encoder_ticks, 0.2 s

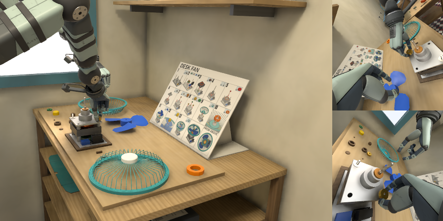R joints 125 6 41 108 15 6 -39, 477 35 101, -1 0 -100, 66 75 0, 9, tips 11 26 104, 13 57 105, 5 36 56, -8 34 51. L joints 139 8 -9 98 -38 -22 -52, 532 164 164, 0 0 -100, -49 87 0, 14, tips 13 -21 105, 13 -58 106, 5 -37 62, -8 -34 55. Torso joints 703. Base. Camera 124 -1003 469, 50 81 -30, 86 -51 4
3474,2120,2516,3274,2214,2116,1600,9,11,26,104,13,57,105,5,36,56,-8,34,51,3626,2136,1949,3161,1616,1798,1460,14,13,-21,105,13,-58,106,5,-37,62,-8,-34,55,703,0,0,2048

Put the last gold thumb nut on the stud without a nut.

3500,2016,2575,3293,2443,2210,2012,0,13,35,101,14,47,102,5,36,54,-8,34,49,3625,2136,1949,3159,1616,1798,1461,14,13,-21,105,13,-58,105,5,-37,63,-8,-34,55,703,0,0,2048
